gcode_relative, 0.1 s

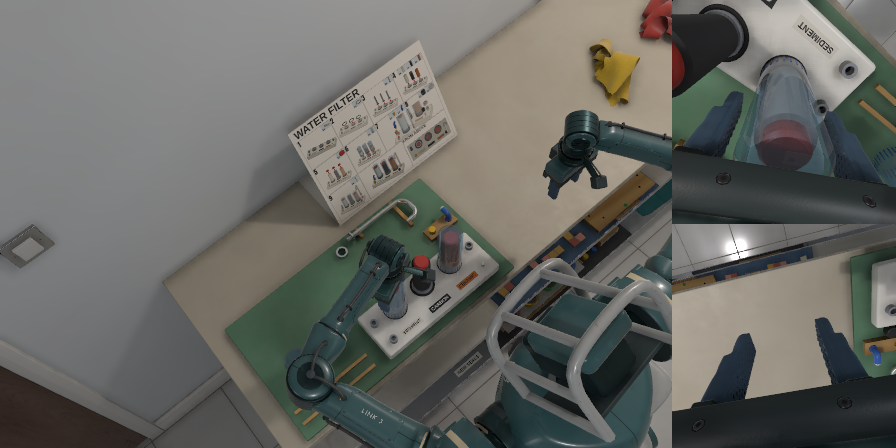R 361 -360 1063, 0 0 -100, 0 100 0, 54. L 451 66 964, 0 0 -100, -41 91 0, 70. Base. Camera -39 374 2393, 44 -20 -88, -62 -78 -13

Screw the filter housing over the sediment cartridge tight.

T2 G91 G1 X0.0 Y0.0 Z0.0 A0.0 B0.0 C0.0 S32.3
